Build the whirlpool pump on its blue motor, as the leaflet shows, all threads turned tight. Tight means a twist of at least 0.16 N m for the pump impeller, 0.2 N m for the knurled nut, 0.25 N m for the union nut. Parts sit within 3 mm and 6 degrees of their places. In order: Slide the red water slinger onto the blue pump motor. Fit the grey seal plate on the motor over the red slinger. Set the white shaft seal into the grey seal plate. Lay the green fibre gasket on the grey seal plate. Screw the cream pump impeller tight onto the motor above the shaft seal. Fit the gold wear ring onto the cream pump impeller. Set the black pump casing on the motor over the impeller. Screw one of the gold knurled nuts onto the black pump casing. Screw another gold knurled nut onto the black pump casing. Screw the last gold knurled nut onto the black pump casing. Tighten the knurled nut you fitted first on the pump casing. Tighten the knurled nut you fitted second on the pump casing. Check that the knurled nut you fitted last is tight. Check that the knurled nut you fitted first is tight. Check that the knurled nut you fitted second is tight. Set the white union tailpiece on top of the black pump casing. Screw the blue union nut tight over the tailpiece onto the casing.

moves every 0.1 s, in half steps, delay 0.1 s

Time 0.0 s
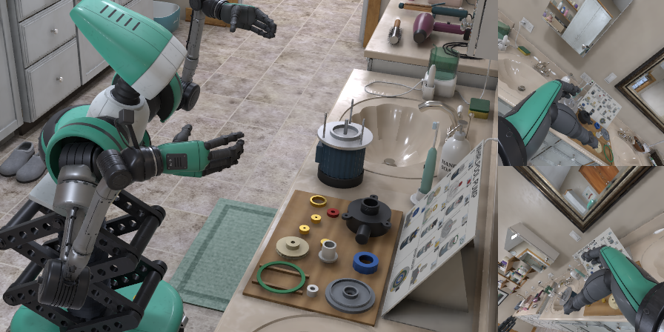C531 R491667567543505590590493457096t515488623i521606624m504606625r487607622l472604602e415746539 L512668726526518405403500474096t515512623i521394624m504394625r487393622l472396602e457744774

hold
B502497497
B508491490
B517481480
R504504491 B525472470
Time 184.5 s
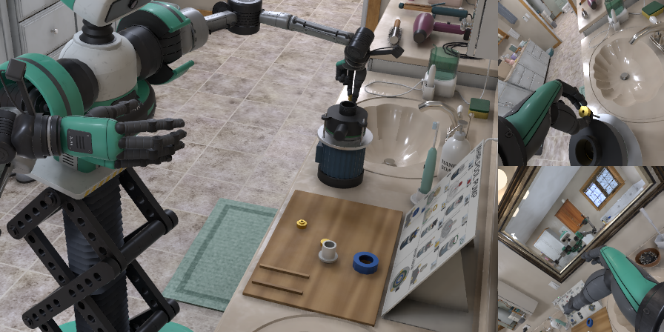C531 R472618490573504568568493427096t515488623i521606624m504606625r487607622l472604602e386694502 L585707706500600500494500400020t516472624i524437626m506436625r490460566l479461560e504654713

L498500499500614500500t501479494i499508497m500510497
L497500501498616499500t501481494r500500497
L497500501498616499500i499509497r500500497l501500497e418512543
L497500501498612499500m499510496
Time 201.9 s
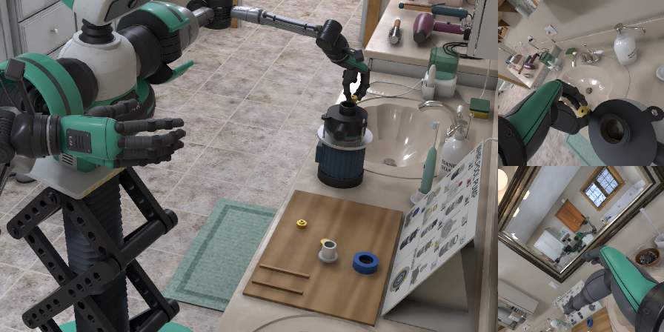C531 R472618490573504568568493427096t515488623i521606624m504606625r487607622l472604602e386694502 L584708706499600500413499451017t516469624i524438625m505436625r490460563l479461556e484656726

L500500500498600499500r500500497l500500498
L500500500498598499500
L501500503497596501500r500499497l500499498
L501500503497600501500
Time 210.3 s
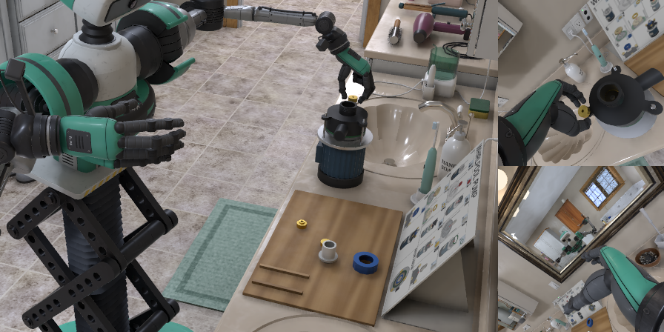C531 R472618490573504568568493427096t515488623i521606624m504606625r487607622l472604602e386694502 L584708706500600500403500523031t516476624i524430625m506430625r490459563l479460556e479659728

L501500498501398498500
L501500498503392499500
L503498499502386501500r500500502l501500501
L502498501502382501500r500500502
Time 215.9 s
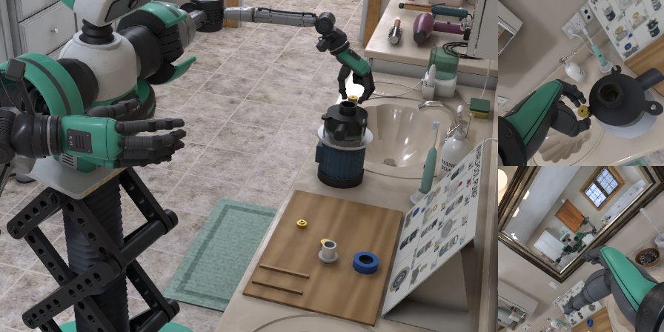C531 R472618490573504568568493427096t515488623i521606624m504606625r487607622l472604602e386694502 L584708706499600500403499522031t515476624i524430625m506430625r490459564l478460557e479660728

L503500499503398499500r500500501
L503500499503392499500
L503498499503386499500
L502498501503382499500
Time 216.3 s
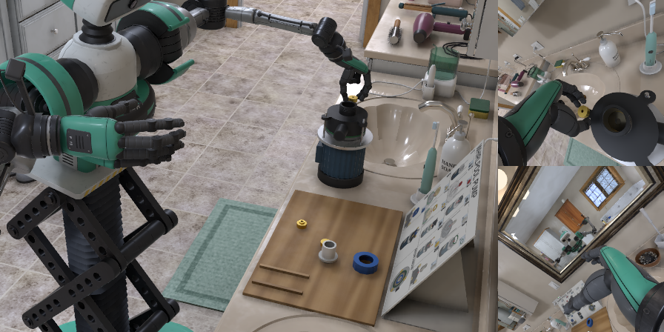C531 R472618490573504568568493427096t515488623i521606624m504606625r487607622l472604602e386694502 L585708706500600499412500453030t515476624i524430625m506430625r490460566l478461559e483657726

L502498501502386501500
L500498500502422501500
hold
hold
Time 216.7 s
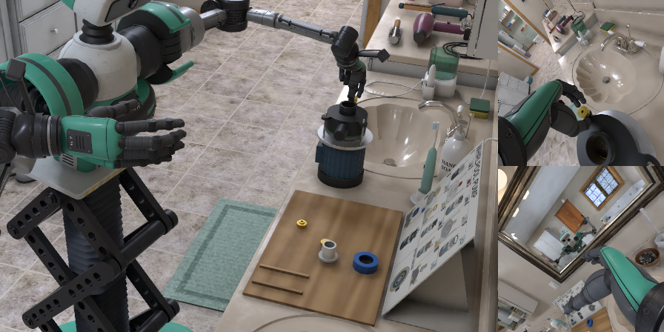C531 R472618489573504568568493427096t515488623i521606624m504606625r487607622l472604602e386694502 L585708705501600499464500407030t515476624i524430625m506430625r490460566l478461559e498655719

hold
hold
Lt500499500i500501500m500502500
L501500498500502500500t500496500i500504500m500505500
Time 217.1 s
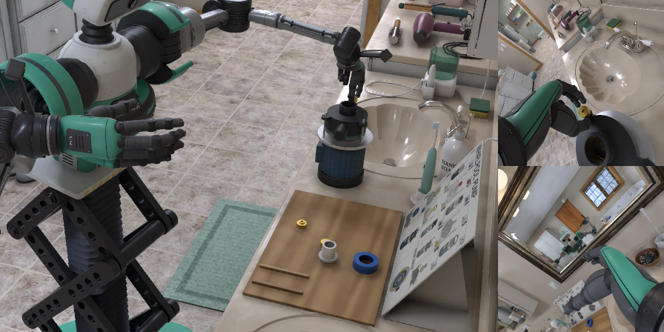C531 R472618490573504568568493427096t515488623i521606624m504606625r487607622l472604602e386694502 L585708706501600500467500406030t515476624i524430625m506430625r490460566l478461559e498655718

L500500500500506500500
L500500500500510500500i500504500m500505500
L500500500500518500500t500497500i500504500m500505500
L500500500500530500500i500504500m500501500
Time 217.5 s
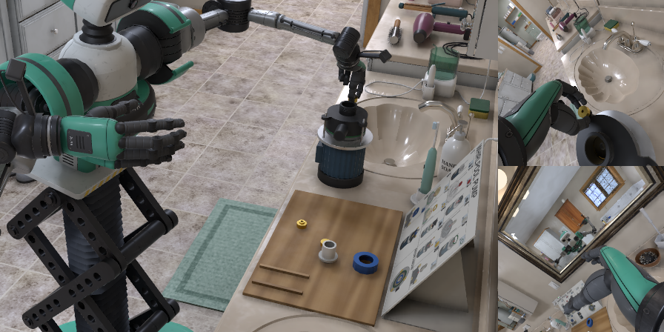C531 R472618490573504568568493427096t515488623i521606624m504606625r487607622l472604602e386694502 L585708706500600500464500407023t515472624i524434625m506435625r490460566l478461559e498655718

L500500500499562502500t500500501i500504500
Re500500500 L498500499499592502500t500502500i500504500m500499499e430516539
L497500501497608501500i500504500
L496500498498612499500t500494499i500501500m500503500
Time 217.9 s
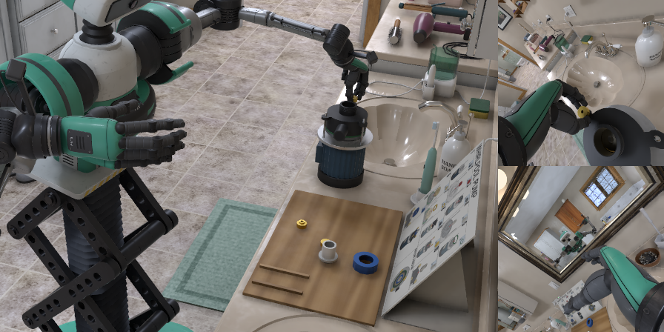C531 R472618489573504568568493427096t515488623i521606624m504606625r487607622l472604602e386694502 L585708706499600500424500436021t516473625i524438626m506435625r490460566l478461559e486657725

L497500501498608499500t500486497i499505498m500506498r500500498l500500498
L497500501498602499500t501480495i498508497m500510497r500500497l501500497e466512509
L500500500498600499500t501481494i498510496m500511496
L500500500498598499500r500500497l501499497
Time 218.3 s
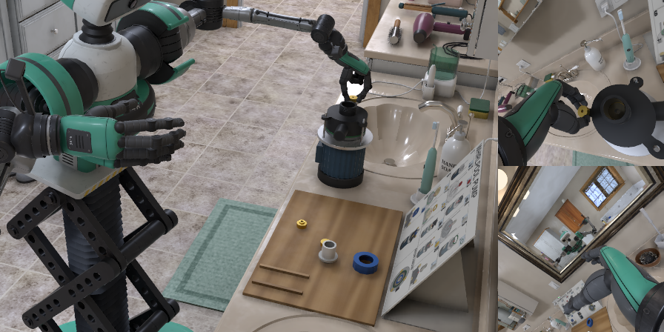C531 R472618490573504568568493427096t515488623i521606624m504606625r487607622l472604602e386694502 L584708706499600501400499504017t516469624i524439625m506436625r490460563l479461557e479659728

L501500503497598501500r500500497
L501498503497600501500t500481494l500500498
L501500503498604499500r500500497l500500498
L501500503500608500500
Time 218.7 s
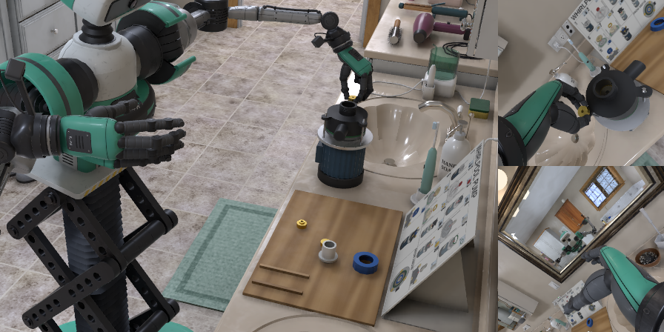C531 R472618490573504568568493427096t515488623i521606624m504606625r487607622l472604602e386694502 L584708706499600500420499560016t517469624i524439625m506437625r490460561l479460555e484659726

L500498504499608502500t498481493r500499497l500499498
L500498504499596502500
L501498503499582502500
L501496503500568500500t498482494m499511495r499499499l500499499
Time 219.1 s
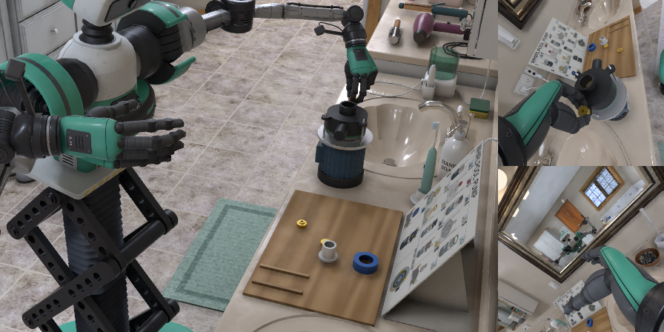C531 R472618489573504568568493427096t515488623i521606624m504606625r487607622l472604602e386694502 L585709706501600500487500599016t518468624i524438625m506436626r490459557l479459552e507654711

L500496500502542501500
L500496500
L499496502501502503500t497483494r500499499
hold
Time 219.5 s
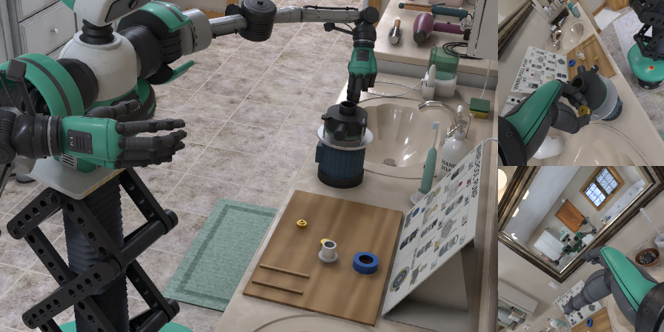C531 R472618490573504568568493427096t515488623i521606624m504606625r487607622l472604602e386694502 L585709706501600500512500599016t518468624i524438625m506436625r490458557l478458551e514654703

hold
Lt498488496i498508498m500508497
Lt499496499i500502499m500502499
Lt500501500i500499500m500499500
Lt500501500i500499500m500499500
Lt500502500i500498500m500499500
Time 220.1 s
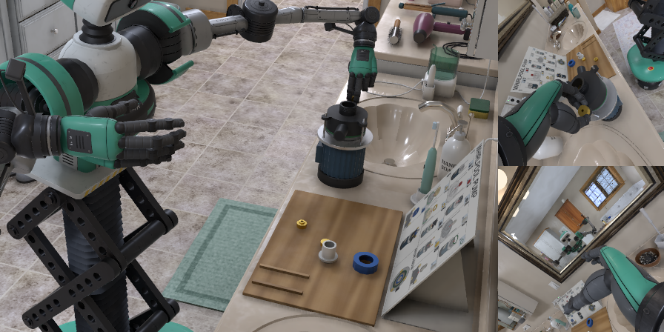C531 R472618490573504568568493427096t515488623i521606624m504606625r487607622l472604602e386694502 L585708706500600500512500599019t518470624i525436625m506434626r490457556l478458551e515654702

Lt500502500i500498500m500498500
Lt499506500i500494500m500494500r500501502l500501501
Lt498506500i499494500m500494499r500501504l501502503
Lt498505500m501497499l500501503
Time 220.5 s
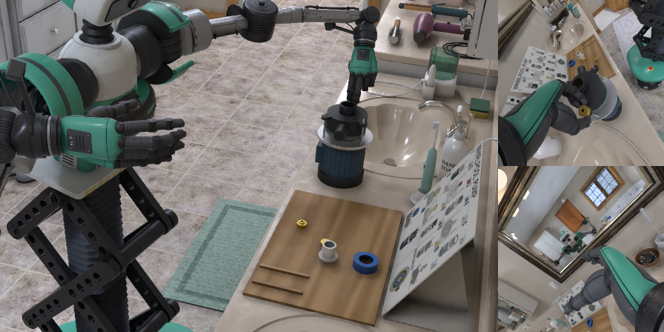C531 R472618490573504568568493427096t515488623i521606624m504606625r487607622l472604602e386694502 L585708706500600500512500599028t517474624i525432626m506430626r490458557l478459552e515654702

Lr500501506l501501506
hold
Lt499501500r500501505
Lr500500502l500500502
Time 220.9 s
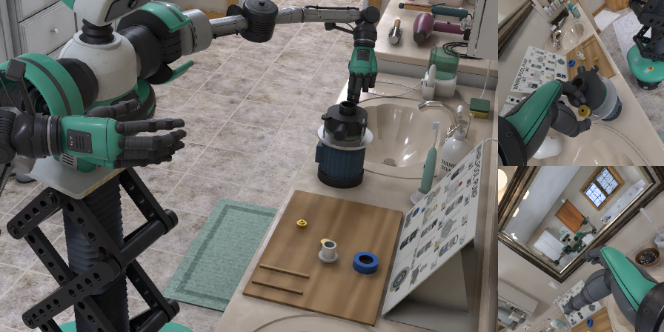C531 R472618490573504568568493427096t515488623i521606624m504606625r487607622l472604602e386694502 L584708706500600500512500599034t515477624i524428626m507429625r490460564l479460558e515654702

Lr500500502
hold
L500496500
L500486500
L500472500
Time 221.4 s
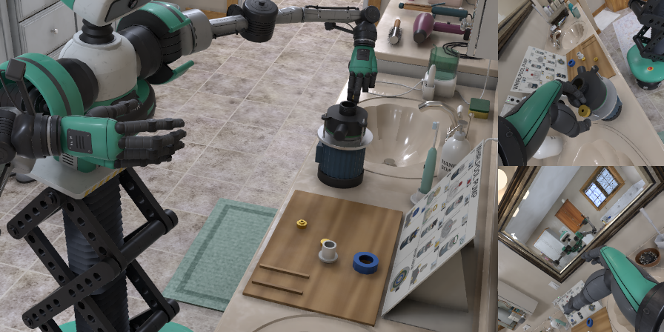C531 R472618490573504568568493427096t515488623i521606624m504606625r487607622l472604602e386694502 L585707706500600500512500599034t515477624i524428626m507429625r490460566l479460559e515654702

L500458500
L500452500
L500456500
L500466500
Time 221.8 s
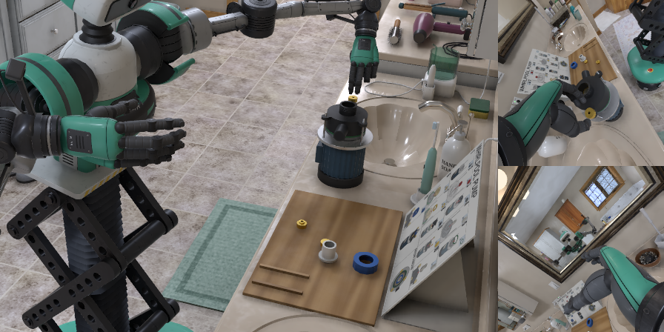C531 R472618490573504568568493427096t515488623i521606624m504606625r487607622l472604602e386694502 L585699706500600500512500599034t515477624i524428626m507429625r490460566l479460559e515651702

L500480500
hold
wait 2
Lt500502501i500498501m500501500
Lt500509502i498489502m499511494
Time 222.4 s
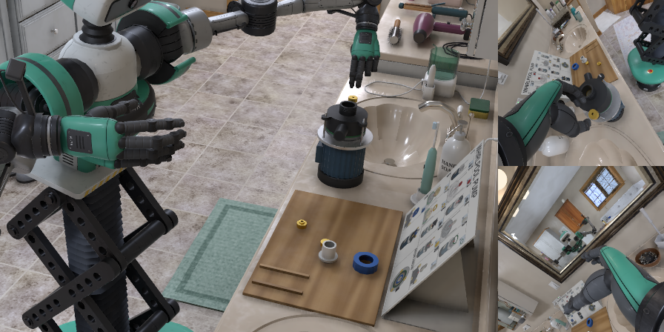C531 R472618490573504568568493427096t515488623i521606624m504606625r487607622l472604602e386694502 L585696706500600500512500599035t515478624i524428626m507429625r490460566l479460559e515650701

Lt500521501i496479501m499524476
Lt501527499i496472498m499526463
Lt500525497i494477496m502514462
Lt500516497i495487497m502503476
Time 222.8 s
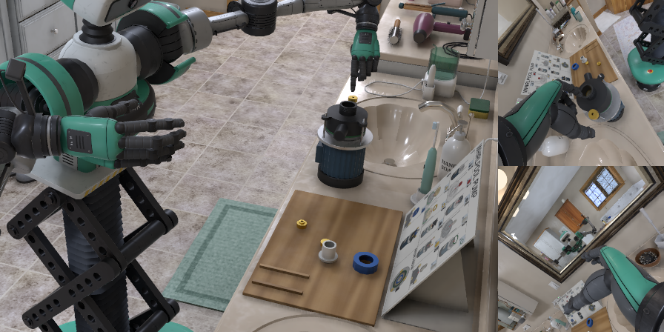C531 R472618490573504568568493427096t515488623i521606624m504606625r487607622l472604602e386694502 L585696706500600500512500599057t515501625i520403626m506455594r490460566l479460559e515650701

Lm500501490
Lm500501494
hold
Lt500498501
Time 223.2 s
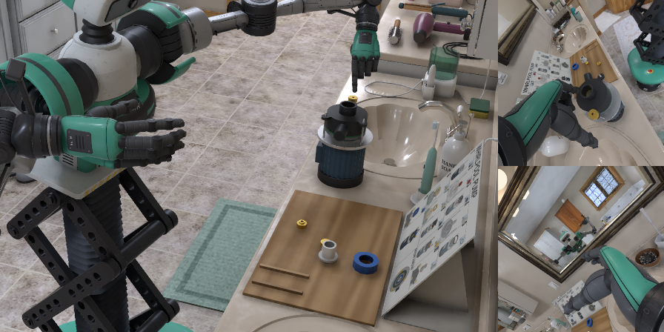C531 R472618490573504568568493427096t515488623i521606624m504606625r487607622l472604602e386694502 L585696706500600500512500599072t515512623i515394624m506457576r490460566l479460559e515650701

L497500492502498496500t500489502i499506502
L490502474501494492500t500483502i499511502
L483502460499490487500i500511501
L477502444499488482500t500491500i500511500
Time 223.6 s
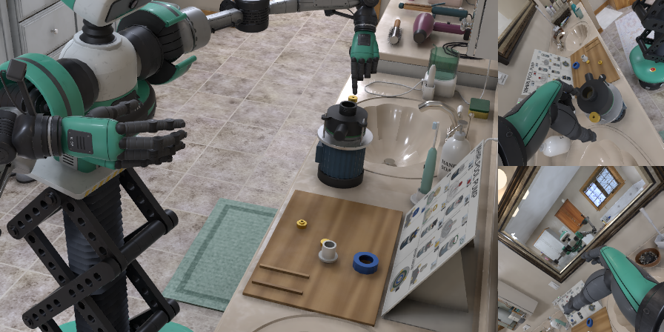C531 R472618490573504568568493427096t515488623i521606624m504606625r487607622l472604602e386694502 L584697703503600501510499600054t515499625i515403626m506457574r490460566l479460559e510650707

L471502431499484478500t500492499i500510499
L469502416499482473500t500490499i500511500
L466504404499480471500t500489500i500512500
L464508399500478470500t500499500i500502500
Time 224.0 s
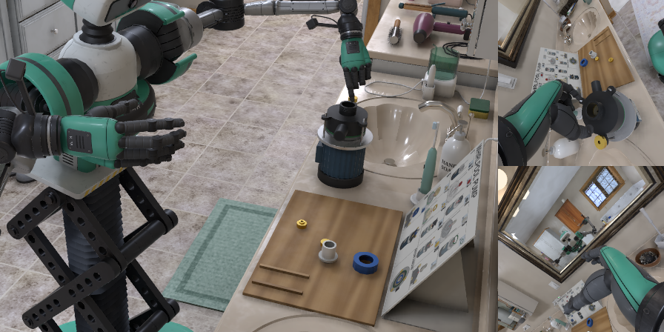C531 R472618490573504568568493427096t515488623i521606624m504606625r487607622l472604602e386694502 L579697688519598503498497600036t515488624i515416625m506457574r490460566l479460559e494656721

L462514398501478468500t501492499i501509499m500500499r500500499l500500499e431528529
L462520402501478468500t500501500i500503500m500499500r500501500l500501500e443524521
L463530405501478468500t500497500i500505500r500501500e454516515
L467542411503478469500t500497500i500503500r500500501e470506509
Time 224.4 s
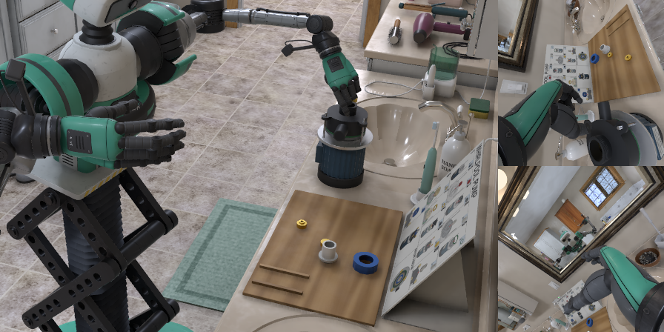C531 R472618490573504568568493427096t515488623i521606624m504606625r487607622l472604602e386694502 L572701667541591511479497598028t515483624i515424625m506456574r490460566l478461559e478661728

L471554417505478469500t501483497i502516497m500500498r500499498l501499498
L470562424507480470500t500499500i500501500m500501500r500499500l501500500
L468568429508480473500t501490498i501510498m500501499r500500499l500500499
L464568432509482474500t500507501i499493501m500500501r500500501l500500501
